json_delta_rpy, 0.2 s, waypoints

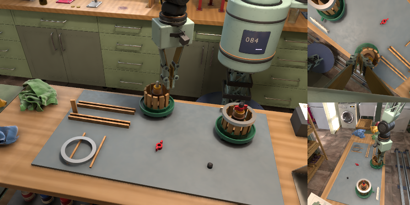R 551 -366 136, 0 0 -100, 50 -86 0, 6. Camera 1368 -293 687, -77 -12 -62, -17 99 1

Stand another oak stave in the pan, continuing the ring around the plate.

{"arm": {"position": {"x": 0.0, "y": 0.0, "z": -1.6}, "rotation": {"roll": 0.2, "pitch": -0.2, "yaw": 0.9}, "grip": 0.00}}
